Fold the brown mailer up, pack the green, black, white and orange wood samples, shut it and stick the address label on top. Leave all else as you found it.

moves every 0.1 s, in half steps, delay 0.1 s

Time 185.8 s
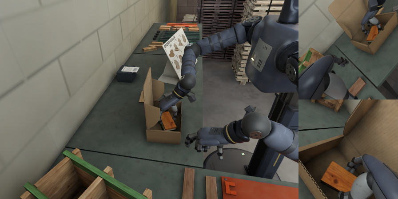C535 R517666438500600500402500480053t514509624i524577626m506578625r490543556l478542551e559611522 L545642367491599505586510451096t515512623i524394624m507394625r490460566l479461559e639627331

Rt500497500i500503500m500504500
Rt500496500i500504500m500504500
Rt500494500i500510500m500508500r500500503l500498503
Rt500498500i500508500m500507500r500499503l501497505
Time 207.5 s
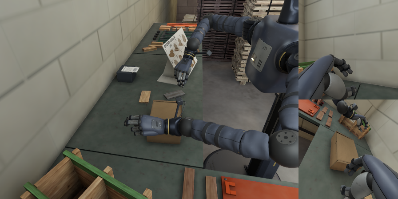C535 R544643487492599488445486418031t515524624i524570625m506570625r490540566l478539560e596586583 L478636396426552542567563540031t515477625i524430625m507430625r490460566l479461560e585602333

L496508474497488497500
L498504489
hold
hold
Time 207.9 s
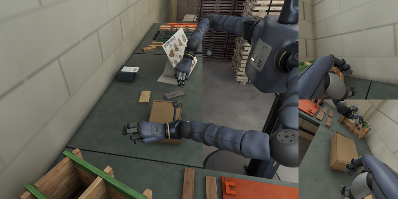C535 R544644487492599488445486418031t515524624i524570625m506570625r490540566l478539560e596586583 L477638389423555533564562545031t515477625i524430625m507430625r490460566l479461560e585602333

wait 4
L501498502
hold
hold
hold
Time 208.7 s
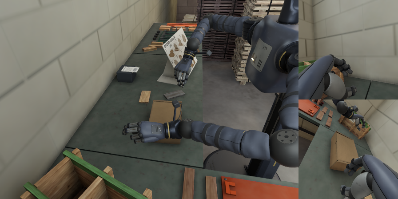C535 R544644487492599488445486418031t515524624i524570625m506570625r490540566l478539560e596586583 L477638389423555533564562545031t515477625i524430625m507430625r490460566l479461560e585602333

B500500497
B500500488
B500500476
L498500504 B500500465
R501500504 B500500456
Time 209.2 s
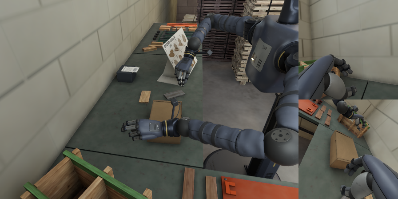C535 R545643491492599489442486420031t515524624i524570625m506570625r490540566l478539560e601586585 L475638395425555536566562543031t515477625i524430625m507430625r490460566l479461560e581601335

B500500448
L500498503 B500500441
B501500434
B501500429
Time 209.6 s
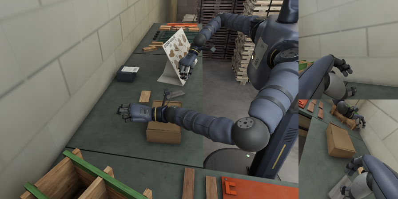C535 R552644507490599490430486430031t515524624i524570625m506570625r490540566l478539560e622586592 L468638424431555547572562532031t515477625i524430625m507430625r490460566l479461560e563602348

L501500502 B501500425
R501500502500502500500 B500500423
B501500423
R503500500500500500500 B501500424
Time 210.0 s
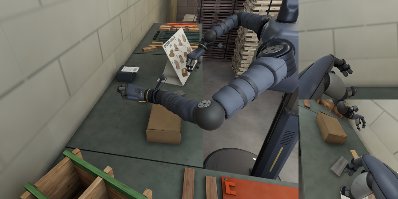C535 R567644528488599492416486448031t515524624i524570625m506570625r490540566l478539560e655586594 L466638467444555562577562515031t515477625i524430625m507430625r490460566l479461560e541602371

R500500500 B501500427
B501500431
B501500437
B501500443
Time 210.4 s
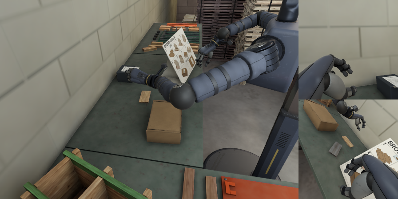C535 R586644545487599495406486469031t515524624i524570625m506570625r490540566l478539560e686586590 L474638508459555573578562497031t515477625i524430625m507430625r490460566l479461560e525602397

B501500452
R499500498 L499500498 B500500461
R497500497 L497500497 B500500471
B501500482
